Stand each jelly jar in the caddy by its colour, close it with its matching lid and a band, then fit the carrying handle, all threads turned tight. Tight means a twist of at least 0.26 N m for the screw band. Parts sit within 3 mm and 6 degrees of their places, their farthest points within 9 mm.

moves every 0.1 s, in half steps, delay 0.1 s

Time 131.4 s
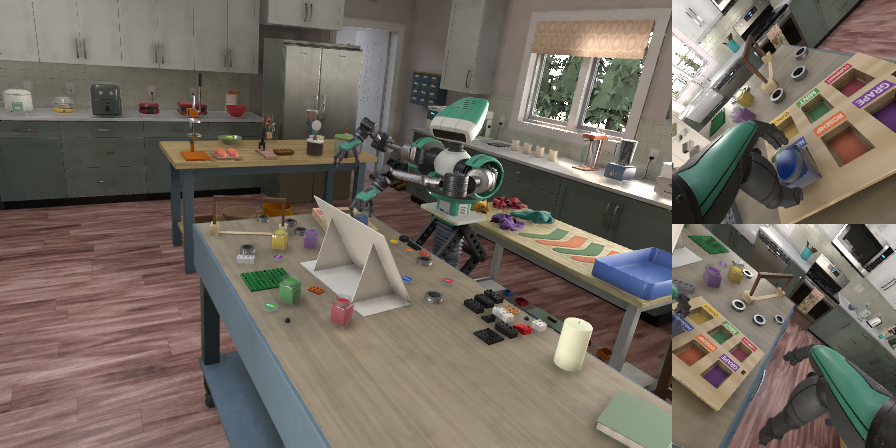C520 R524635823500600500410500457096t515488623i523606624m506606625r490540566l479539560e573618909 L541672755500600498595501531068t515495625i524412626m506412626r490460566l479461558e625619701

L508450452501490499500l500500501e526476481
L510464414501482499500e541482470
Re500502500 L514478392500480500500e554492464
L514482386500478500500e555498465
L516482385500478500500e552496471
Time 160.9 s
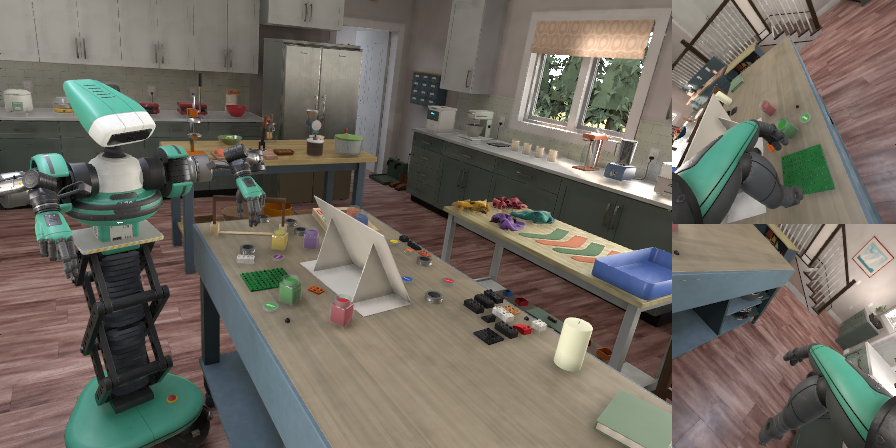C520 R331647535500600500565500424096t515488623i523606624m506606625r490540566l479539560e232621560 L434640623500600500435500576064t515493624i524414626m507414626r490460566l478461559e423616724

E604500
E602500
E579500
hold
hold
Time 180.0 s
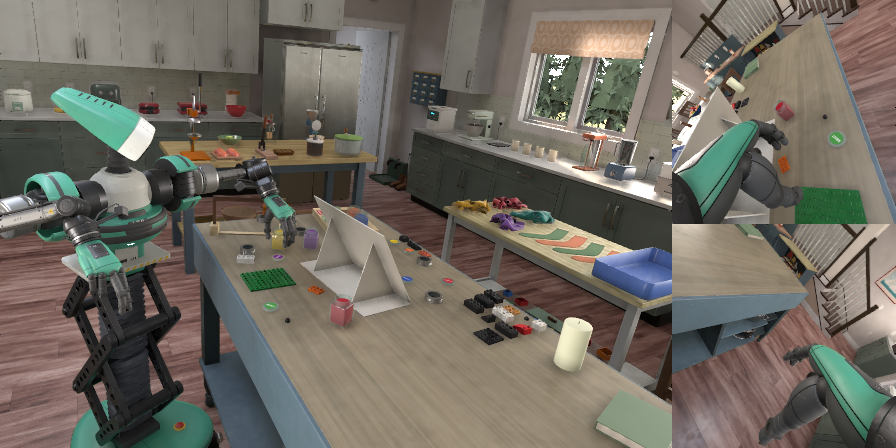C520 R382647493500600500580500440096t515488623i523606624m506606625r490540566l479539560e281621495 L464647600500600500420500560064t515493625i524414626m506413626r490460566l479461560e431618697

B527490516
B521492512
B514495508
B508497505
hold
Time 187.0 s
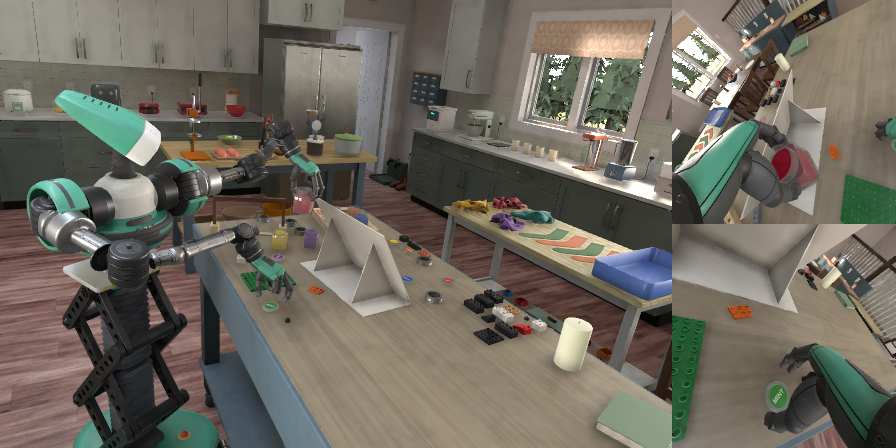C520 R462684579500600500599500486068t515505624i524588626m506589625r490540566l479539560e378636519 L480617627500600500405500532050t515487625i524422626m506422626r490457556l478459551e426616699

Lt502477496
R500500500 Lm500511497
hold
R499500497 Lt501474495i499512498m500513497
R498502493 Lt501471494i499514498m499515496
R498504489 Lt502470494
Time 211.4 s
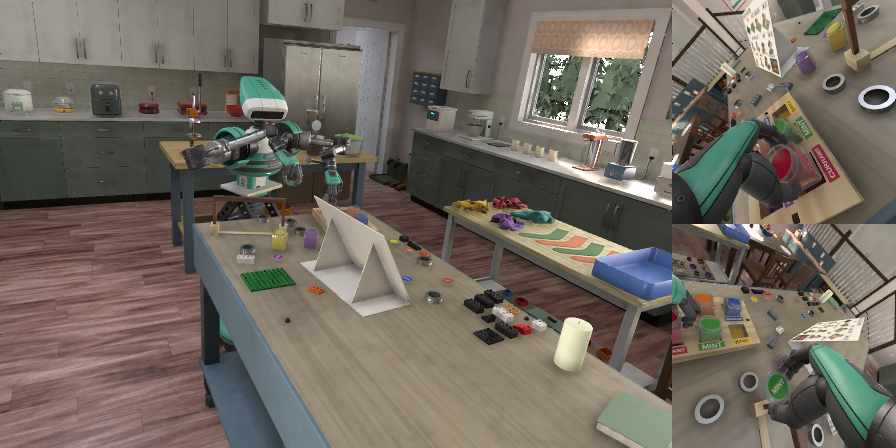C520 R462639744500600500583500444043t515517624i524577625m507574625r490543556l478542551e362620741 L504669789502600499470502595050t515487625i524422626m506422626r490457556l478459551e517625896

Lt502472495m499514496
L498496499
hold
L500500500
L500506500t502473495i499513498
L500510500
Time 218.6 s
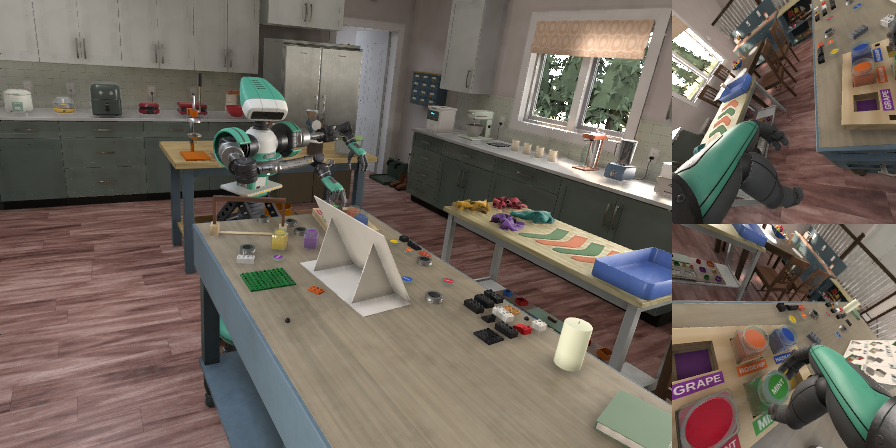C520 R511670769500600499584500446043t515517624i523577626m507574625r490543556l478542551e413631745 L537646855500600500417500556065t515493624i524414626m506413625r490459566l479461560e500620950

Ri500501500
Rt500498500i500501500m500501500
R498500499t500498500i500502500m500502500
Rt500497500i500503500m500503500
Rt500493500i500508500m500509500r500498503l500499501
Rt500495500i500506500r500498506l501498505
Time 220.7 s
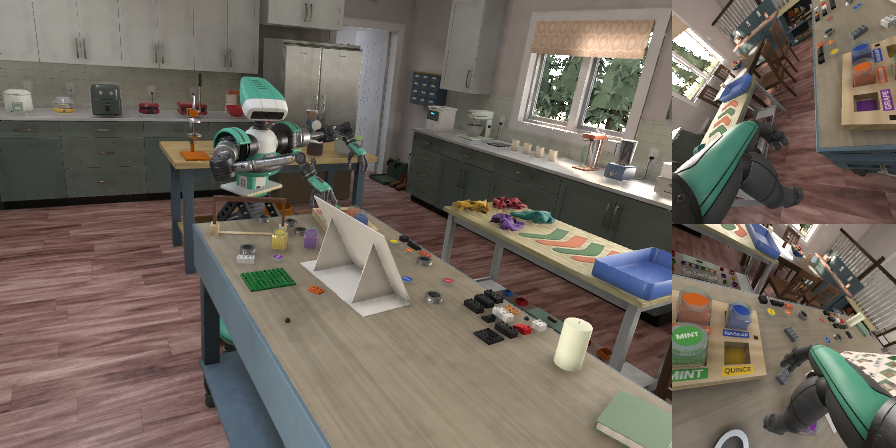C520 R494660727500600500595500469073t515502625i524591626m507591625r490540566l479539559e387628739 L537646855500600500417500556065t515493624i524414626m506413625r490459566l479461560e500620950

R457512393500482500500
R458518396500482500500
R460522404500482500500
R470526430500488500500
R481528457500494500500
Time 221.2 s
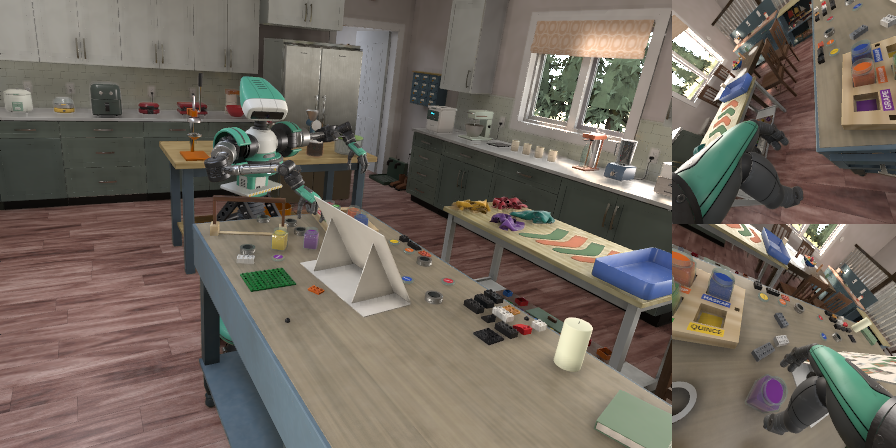C520 R484665702500600501599500483073t515502625i524591626m507591625r490540566l479539559e385630739 L537646855500600500417500556065t515493624i524414626m506413625r490459566l479461560e500620950

R493516480
hold
hold
R499500502
R502502501
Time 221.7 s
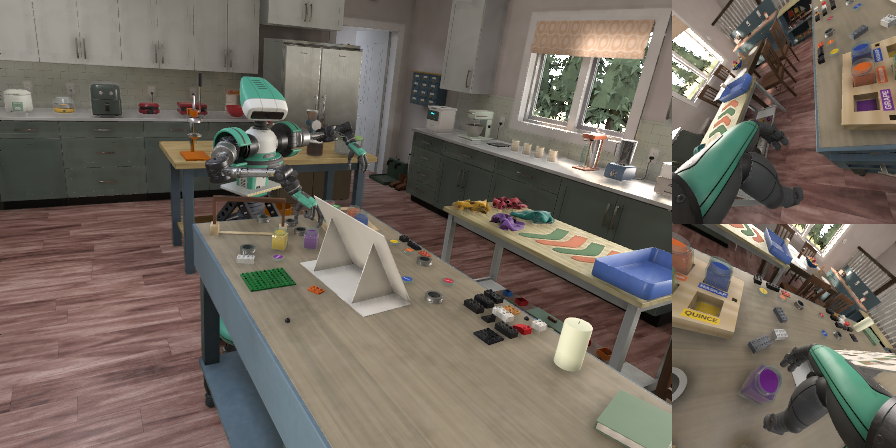C520 R483667700500600501599500484073t515502625i524591626m507591625r490540566l479539559e385631739 L537646855500600500417500556065t515493624i524414626m506413625r490459566l479461560e500620950

R513506505
R525514509500498500500
R525526509
R517538507
R505544503e500508500
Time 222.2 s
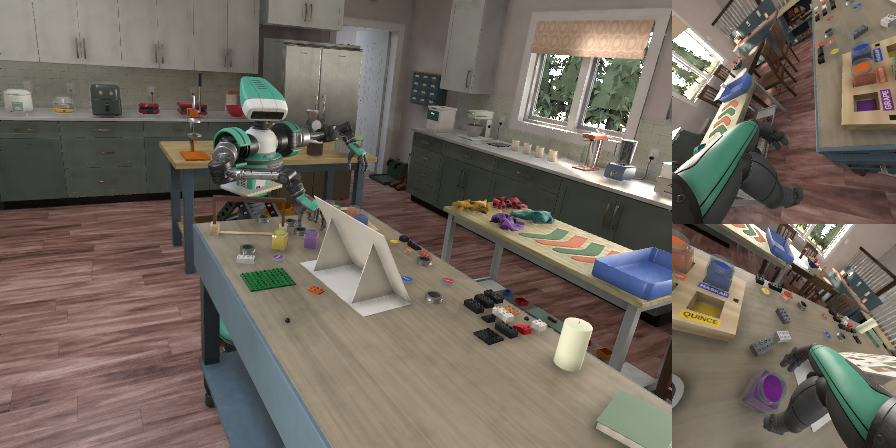C520 R487671701500600501599500485073t515502625i524591626m507591625r490540566l479539559e388632739 L537646855500600500417500556065t515493624i524414626m506413625r490459566l479461560e500620950

R502544501t500503500i500499500m500497500
R498534499t500508500i500493500m500491500
R500524500t500511500i500490500m500488500
Rt500511500i500490500m500488500
Rt500509500i500495500m500495500
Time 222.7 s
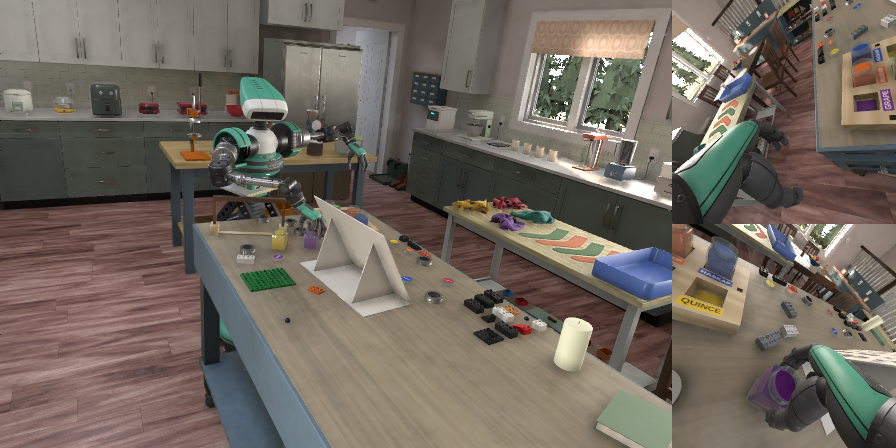C520 R488680701500600501599500485056t515511625i524583626m507582625r490540566l479539559e388634739 L537646855500600500417500556065t515493624i524414626m506413625r490459566l479461560e500620950

Rt500498500i500495500m500501500
Rt500507499i499497499m500496499
Rt501521496i499490498m499489497r500500497l500500498
Rt503534492i498484497m499483495l501500497
Rt503535491i499483497m499483495r500500497
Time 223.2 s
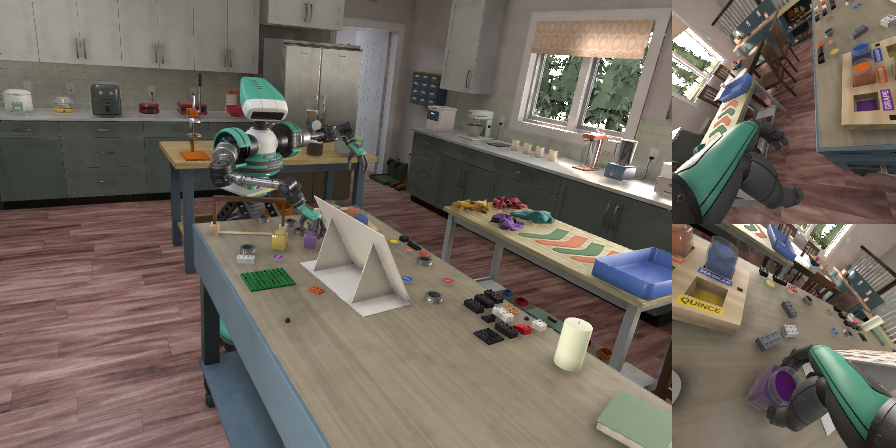C520 R488680701500600501599500485051t515513624i524579625m506579625r490540565l478539558e388634739 L537646855500600500417500556065t515493624i524414626m506413625r490459566l479461560e500620950

Rt503536491i498481497m500480495r500500497l501501497
R501494503r500500497
R502476508r500500497l500500498
R507454520500498500500t502535491i499482497m499482495r500500497l500500498
R519438548498492499500t501531493i499485497m499484496l500500498
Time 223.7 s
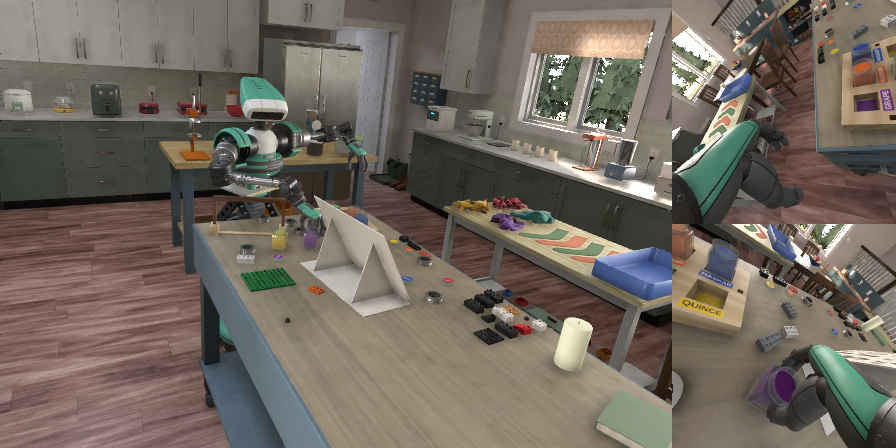C520 R488678702500600501599500485049t515513625i523578625m507578625r490540560l479540554e388634739 L537646855500600500417500556065t515493624i524414626m506413625r490459566l479461560e500620950

R531432575500488500500t501527495i499487498m500486497r500501497l500501498
R537432590500486500500t501524495i499488498m500487497l500501498
R538434592500488500500t501523496i499489498m500488497
R538438592500488500500t501521496m499489497r499501499l500501499e527478501
R538438592500486500500t501523496m499488497e530476503
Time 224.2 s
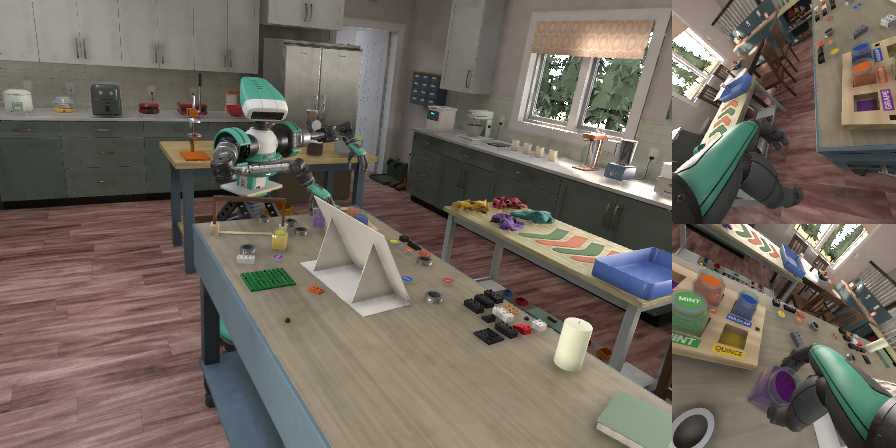C520 R496662722500600500600500495050t515513624i524579625m506578626r490541557l478541551e391630739 L537646855500600500417500556065t515493624i524414626m506413625r490459566l479461560e500620950

R538442595502486501500t501526495i499487498m500486496r500502499e538478505
R540450596502486501500t502531493i499485498m500484496e539486508
R543466600501486498500t502534492i499484497m500483495e541490509
R542480604501486498500e544492511
R541492606500488500500e545496514
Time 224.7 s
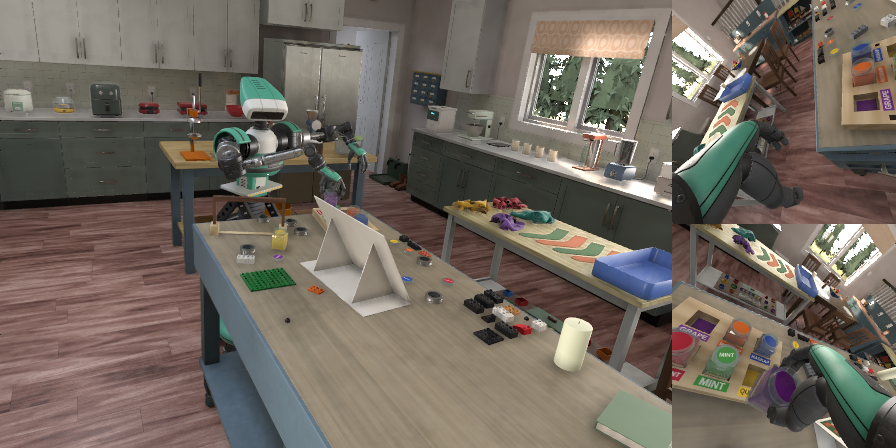C520 R506650746500600500600500507050t515513624i524578625m507578625r490543556l478542551e400626741 L537646855500600500417500556065t515493624i524414626m506413625r490459566l479461560e500620950

R543496607500488500500t503532493e552496518
R544498605500486500500t503531494i498486498m499484496
R543498607500486500500t502529494m499485496
R543496607501488498500t502528494i499487498m499486496
R543500607501488498500t502526495i499488498m500487497
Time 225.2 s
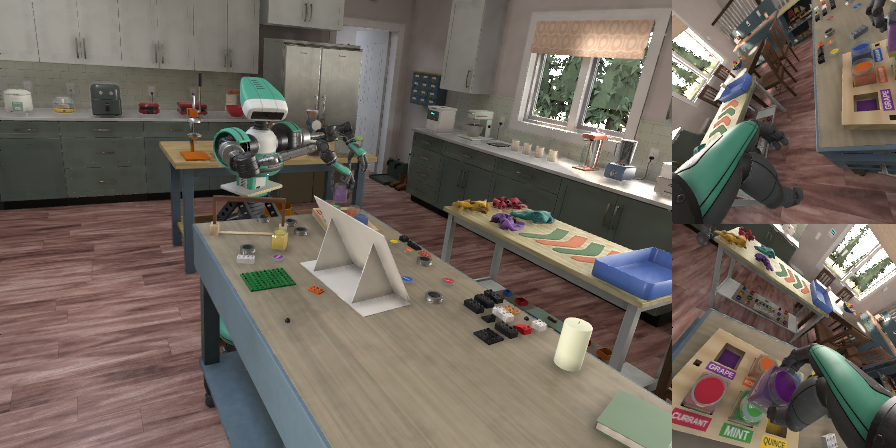C520 R517650774500600500598500519050t515513624i523578625m506578625r490543556l478542551e414625746 L537646855500600500417500556065t515493624i524414626m506413625r490459566l479461560e500620950

R541512603501486498500e560496536
R538532592500486500500t502525495
R528562569500486500500
R517582544500488500500
R505576519501492498500t502527495i499487498m499486496
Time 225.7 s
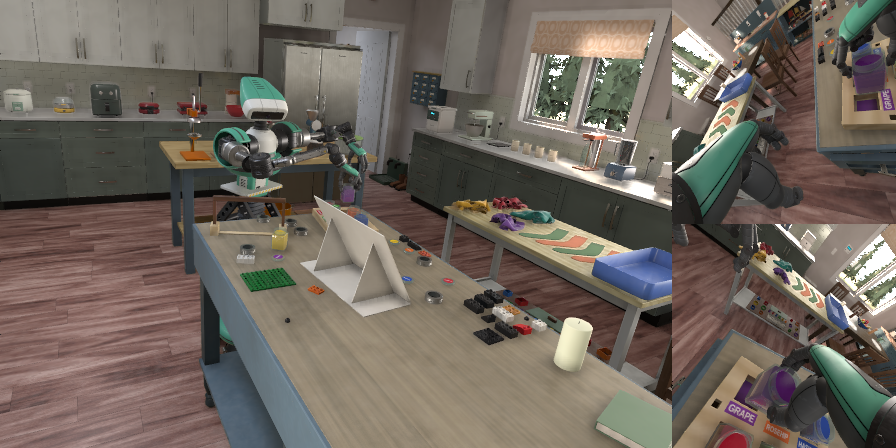C520 R527659796500600500595500530050t515513624i524578625m507578626r490543556l478542551e427627754 L537646855500600500417500556065t515493624i524414626m506413625r490459566l479461560e500620950

R500554504t502528494
R498528499
hold
hold
hold
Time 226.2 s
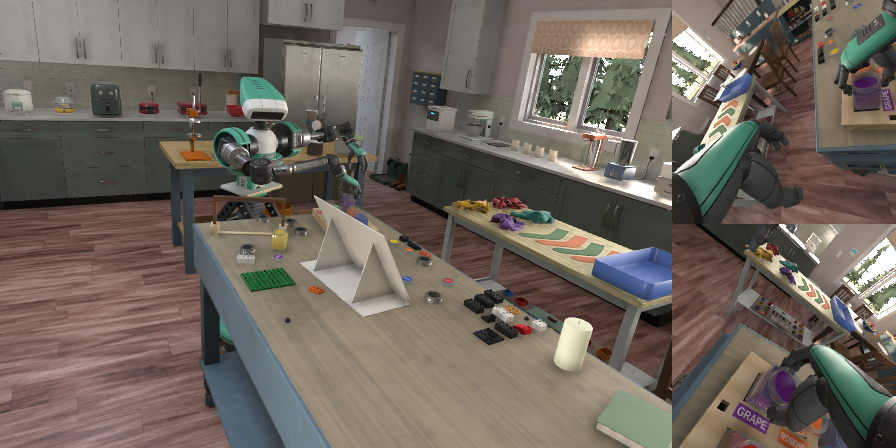C520 R527669798501600501595499532050t515513624i524578625m506578625r490543556l478542551e428633755 L537646855500600500417500556065t515493624i524414626m506413625r490459566l479461560e500620950

hold
R503500499
R505502498
R504506500499500497500
R500508500
R497510501
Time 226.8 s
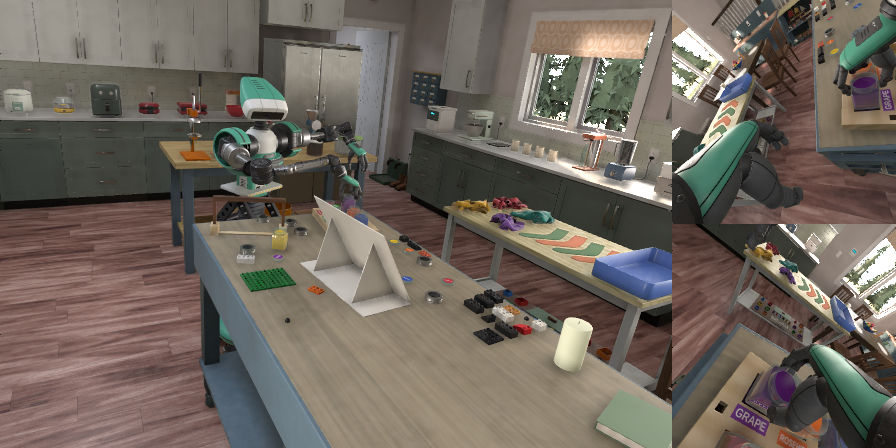C520 R528670797501600500595499532050t515513624i524578625m506578625r490543556l478542551e428633755 L537646855500600500417500556065t515493624i524414626m506413625r490459566l479461560e500620950

R497508501
R500508500
R500508500
R500508500
R499508502
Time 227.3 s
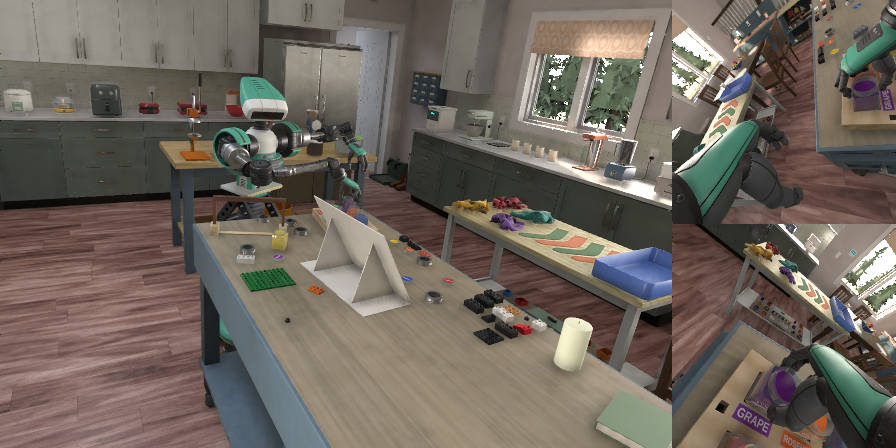C520 R528673797502600500595498532050t515513624i524578625m506578625r490543556l478542551e428635755 L537646855500600500417500556065t515493624i524414626m506413625r490459566l479461560e500620950

R498508499
R498510499
R500510500
R499510502
R499508502e500496500
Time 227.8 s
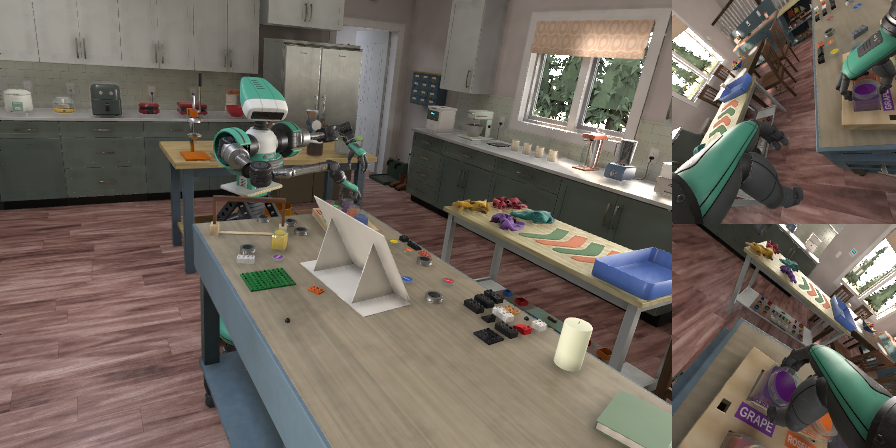C520 R528676797502600500595498532050t515513624i524578625m506578625r490543556l478542551e427636755 L537646855500600500417500556065t515493624i524414626m506413625r490459566l479461560e500620950

R498506499
R498504499t501528494
hold
hold
Rt501526495
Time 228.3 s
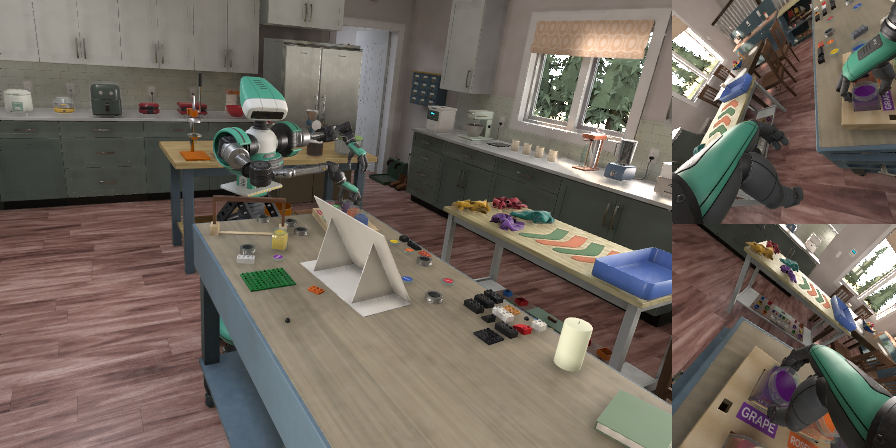C520 R528678798502600500595498532050t515514624i524579625m506579625r490543556l478542551e427636755 L537646855500600500417500556065t515493624i524414626m506413625r490459566l479461560e500620950

R498500499t500513499i500494500m500493499
R498498499500498500500t501500500i500501500m500500501
Rt500499500m500501500
Rt500499500i500501500m500501500
R500498500t500498500i500502500m500502499
Rt500497500i500503500m500503500
Rt500494500i500507500m500506500r500498503l500499501
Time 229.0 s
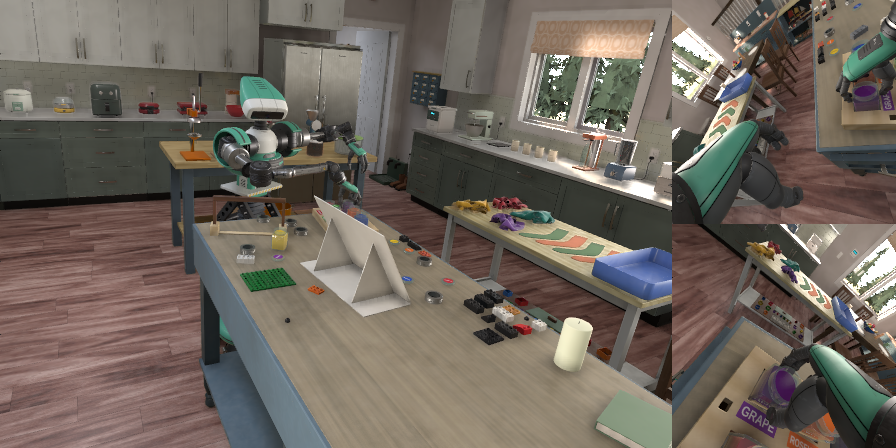C520 R528677798502600500594498533055t515511624i524581626m506581626r490543556l478542551e427636755 L537646855500600500417500556065t515493624i524414626m506413625r490459566l479461560e500620950

Rt500496500i500504500r500498506l500498505
Rt500498500m500503500r500498506l500499504
Rr500499503l500499503
Rt500501500r500500502l501498503
R500488500r500500502l501499503
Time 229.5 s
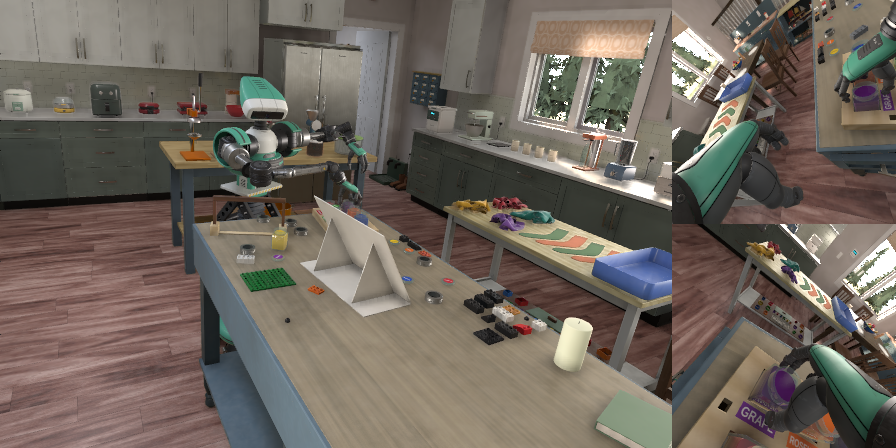C520 R528677798502600500594498533065t515506624i524586626m506587626r490540562l478540555e427636755 L537646855500600500417500556065t515493624i524414626m506413625r490459566l479461560e500620950

R500470500t500499500i500501500m500501500
R498450499t500495500i500505500m500505500r500500502l500500502
R498440499r500500502
R484442480500504500500l500500501
R462452449500510500500t500499500
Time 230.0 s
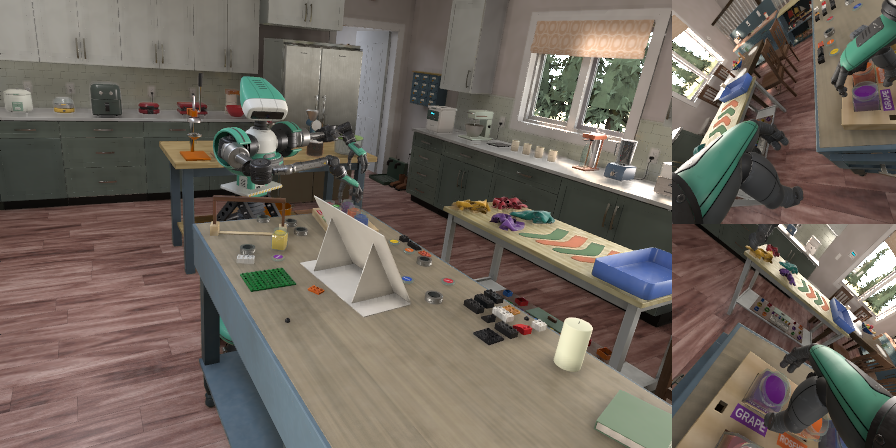C520 R528669797502600500594498533072t515503624i524590626m506590626r491540565l479539559e428633755 L537646855500600500417500556065t515493624i524414626m506413625r490459566l479461560e500620950

R442466419499514502500
R435476408501514503500e425488453
R433486407502514501500e419492457
R433492407502514501500e418496463
R433496407499514502500e418498470
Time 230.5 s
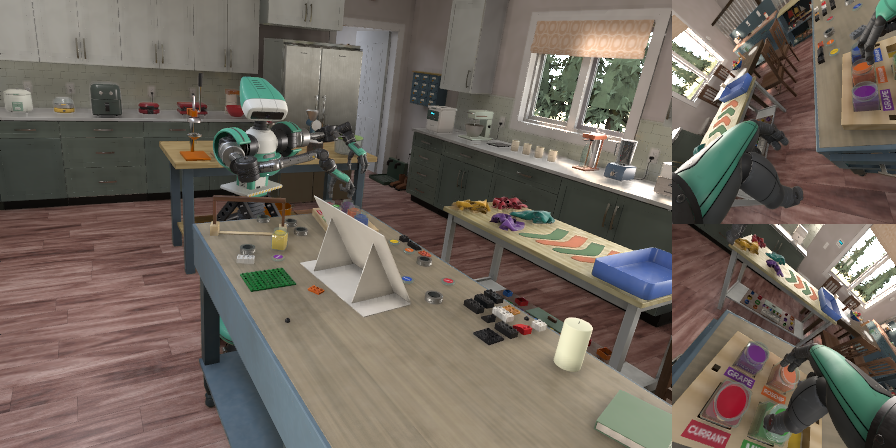C520 R515661779502600500597498523074t515502624i524591626m506591626r491540566l479539559e412629745 L537646855500600500417500556065t515493624i524414626m506413625r490459566l479461560e500620950

R433498407499514502500e421498476
R433500407499514502500e421498481
R433500407501514503500e423498486
R433500407502514501500e427496491
R435498408500514500500
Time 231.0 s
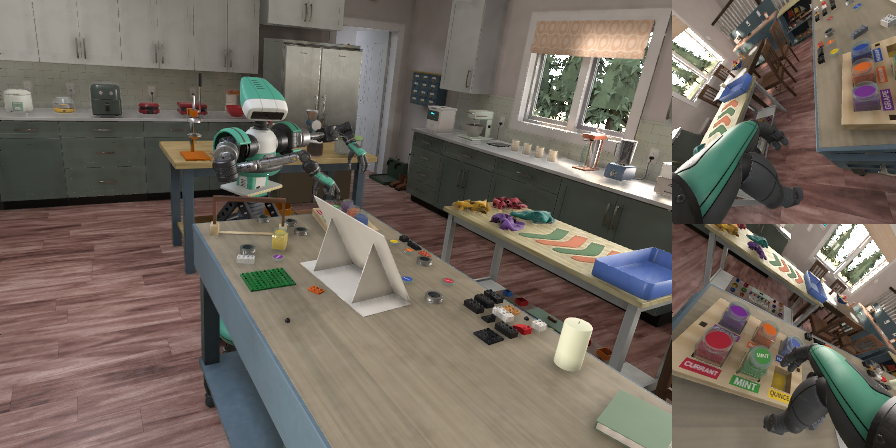C520 R496660752501600500600499509074t515502624i524591626m506591626r491540566l479539559e387629739 L537646855500600500417500556065t515493624i524414626m506413625r490459566l479461560e500620950

R433500407499514502500
R433498407499514502500
R433500407499514502500
R433502407500514500500
R434504405502514501500
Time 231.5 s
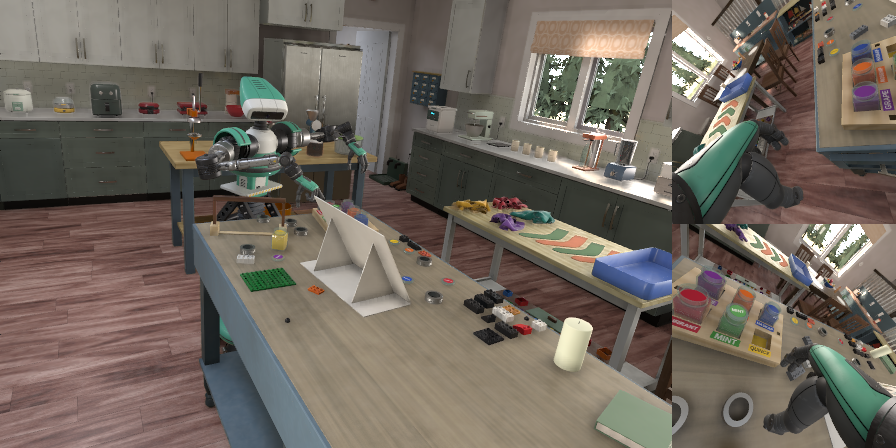C520 R479660729501600500600499496074t515502624i524591626m506591626r491540566l479539559e371628739 L537646855500600500417500556065t515493624i524414626m506413625r490459566l479461560e500620950

R433508407502514501500
R435508408499514502500
R435510408499514502500
R435510408499514502500
R435512411500514500500
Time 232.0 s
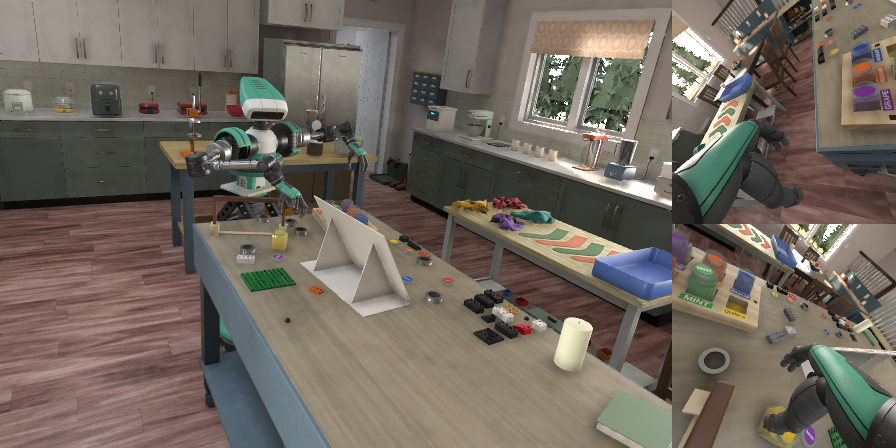C520 R462662704500600500599500484074t515502624i524591626m506591626r491540566l479539559e362627741 L537646855500600500417500556065t515493624i524414626m506413625r490459566l479461560e500620950

R445518426500512500500
R462522449
R479520472
R492510489499502502500
hold
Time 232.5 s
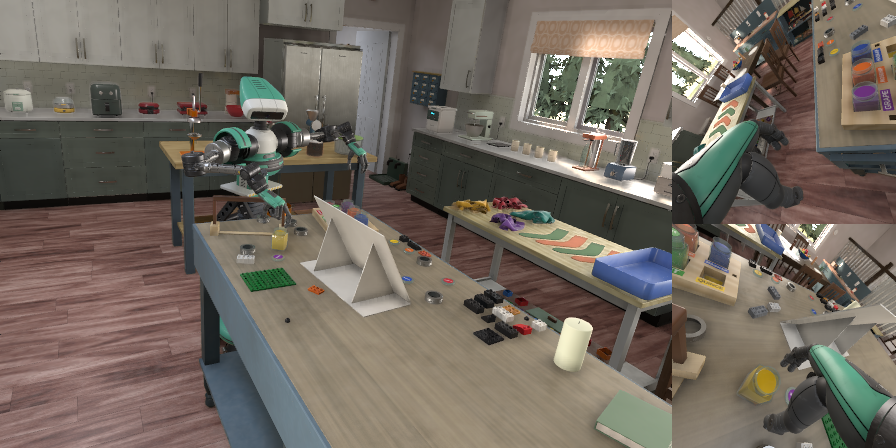C520 R452667690500600501597500478074t515502624i524591626m506591626r491540566l479539559e360627742 L537646855500600500417500556065t515493624i524414626m506413625r490459566l479461560e500620950

hold
hold
hold
hold
R502498501
hold
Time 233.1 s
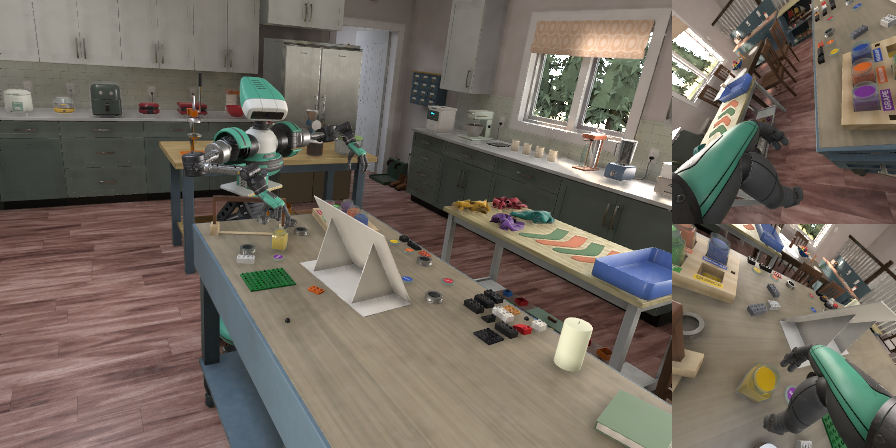C520 R452667690500600500597500477074t515502624i524591626m506591626r491540566l479539559e360627742 L537646855500600500417500556065t515493624i524414626m506413625r490459566l479461560e500620950

hold
R500500500
hold
R502500501
R510498506e503494499
R518498513500498500500
R522500514
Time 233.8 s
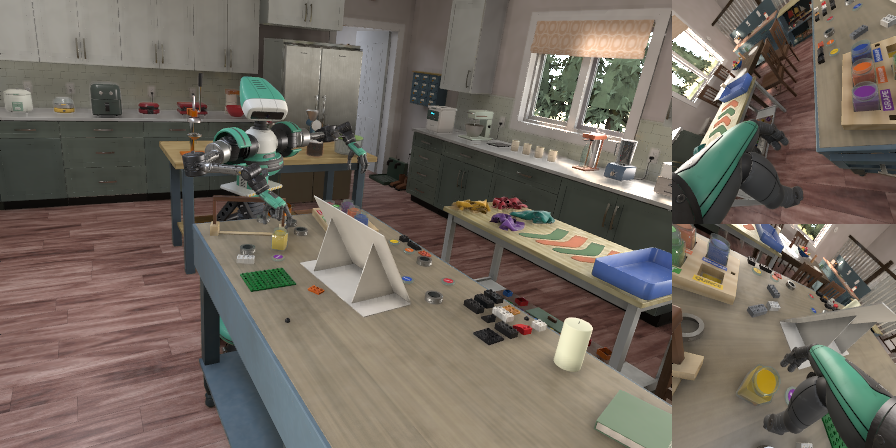C520 R453667691500600500597500477074t515502624i524591626m506591626r491540566l479539559e361627742 L537646855500600500417500556065t515493624i524414626m506413625r490459566l479461560e500620950

R521504512500498500500
R514504508
hold
hold
hold
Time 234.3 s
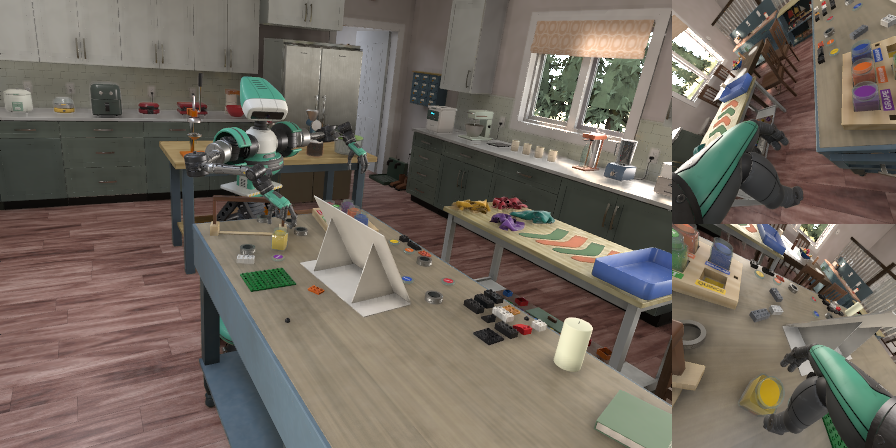C520 R457667693500600500598500478074t515502624i524591626m506591626r491540566l479539559e363627741 L537646855500600500417500556065t515493624i524414626m506413625r490459566l479461560e500620950

hold
R498502499
R498516499
R498534499
R500548500
R500550500t500503500i500498500m500498500
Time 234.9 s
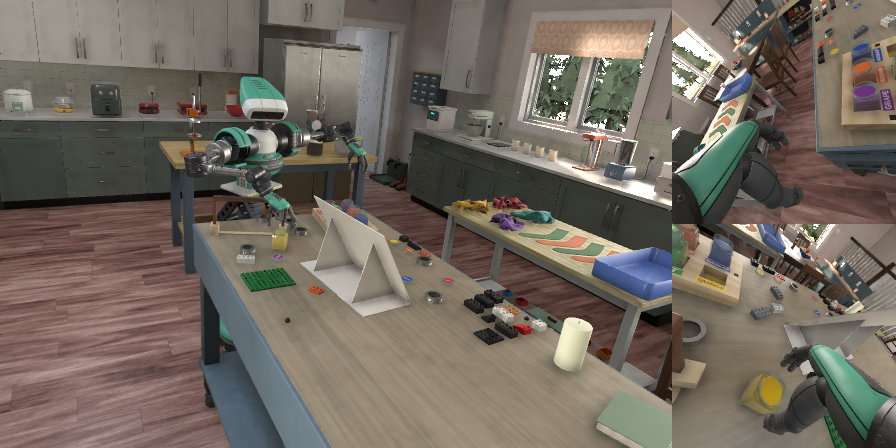C520 R457671693500600501598500478074t515502624i524591626m506591626r491540566l479539559e362628741 L537646855500600500417500556065t515493624i524414626m506413625r490459566l479461560e500620950

R500544500t500508500i500493500m500492500
R500530500t500512500i500489500m500488500
R500516500t500511500i500489500m500488500
Rt500502500i500499500m500498499
Rt501513498i499495499m500494498r500500499l500501499
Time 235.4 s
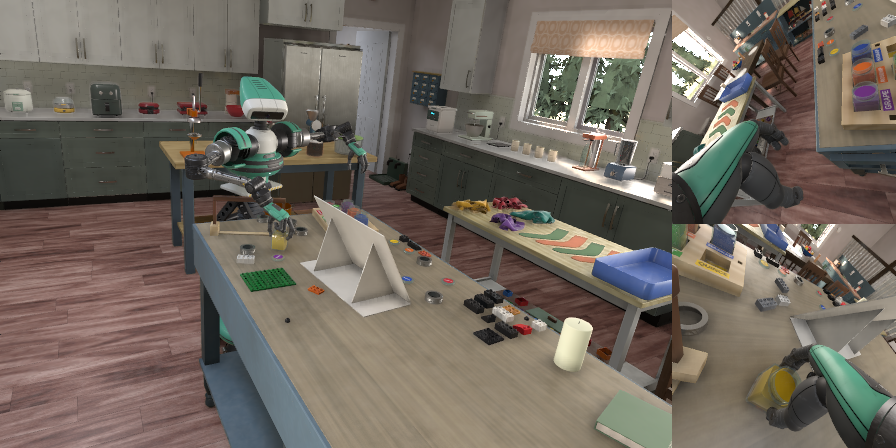C520 R457680693500600500598500478054t515512625i524582626m506581625r491540566l479539559e362630741 L537646855500600500417500556065t515493624i524414626m506413625r490459566l479461560e500620950

Rt502527495i499489498m500488496r500500497l501500497
Rt503535491i498483497m500483495l501501497
Rt502533492r500500497
Rt502535490i498481497m499480495r499500497l500500498
Rl500500498
R501496503r500500497l500500498
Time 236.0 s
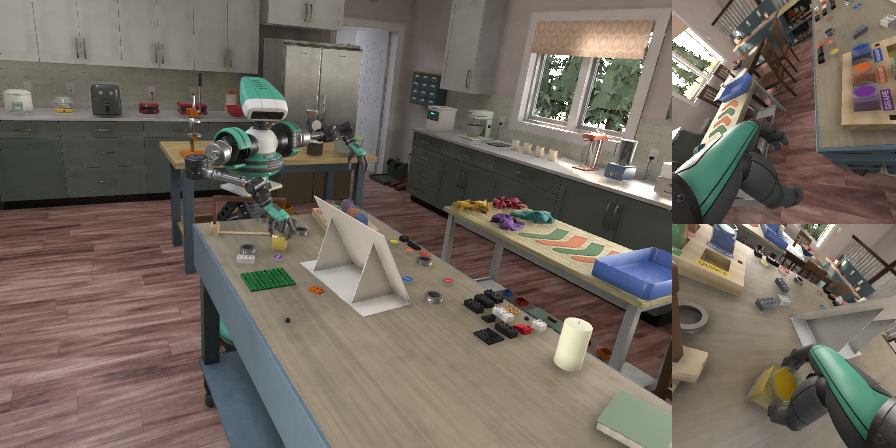C520 R457680693500600501598500478049t515515624i523580625m506580625r490540561l479540555e362630741 L537646855500600500417500556065t515493624i524414626m506413625r490459566l479461560e500620950

R504480505500498500500i499481497r500501497l500501498
R514460512498496499500t503534491i499482497m500481495l500501498
R539448533498490499500t502532492i499483497m500483496r500501498l500501498
R563448556500484500500t502529493i499485498m500484496r500501498l500501498
R578454569500480500500t502527494i499486498m499485497e551494487
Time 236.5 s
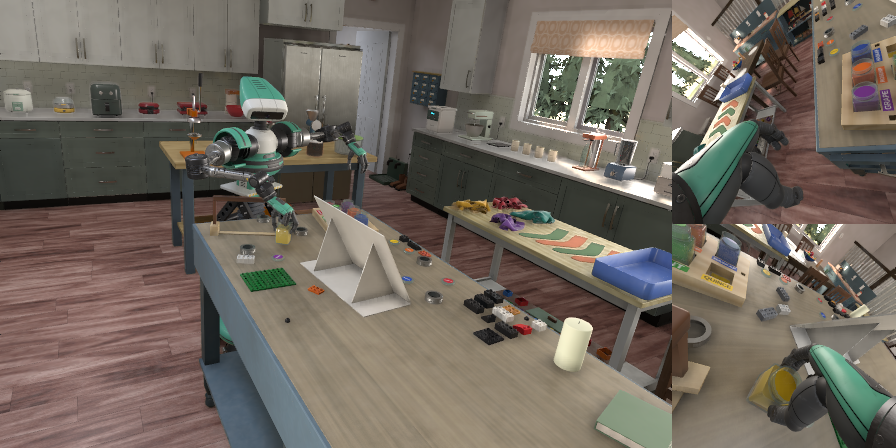C520 R464672699500600500599500485050t515515624i524580625m507580625r490541557l478541552e366629740 L537646855500600500417500556065t515493624i524414626m506413625r490459566l479461560e500620950

R581456568500478500500t501525495i499487498m499486497r500501499l500501499
R580460570500478500500t501523496i499488499m499487498r499501499
R582464571501480498500t501522496
R582476571501480498500t501523496
R582488574501480498500t502526495m500487497r500501500
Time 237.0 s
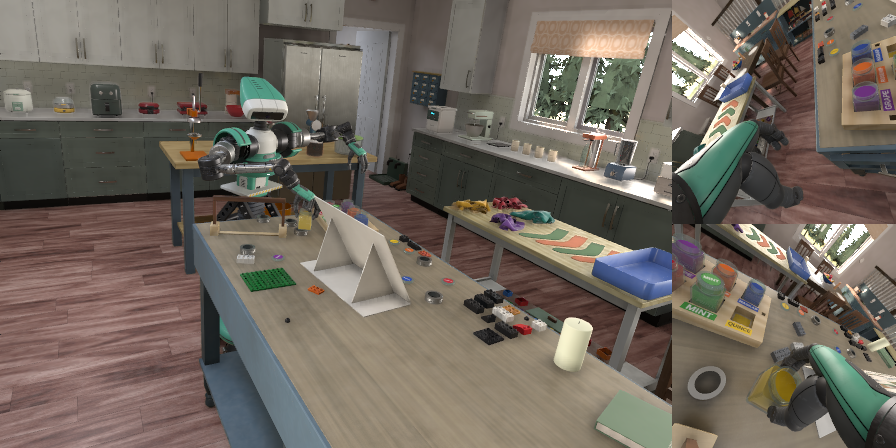C520 R482664715500600500600500501050t515514624i524579626m506579626r490542556l478542551e378629739 L537646855500600500417500556065t515493624i524414626m506413625r490459566l479461560e500620950

R584496575500480500500t502530493i499486498m500485496
R585500573500480500500t502533492i499485497m500484495
R583504572500478500500i499484497e580500513
R582506574501478498500e577500518
R581510573501480498500e577500523
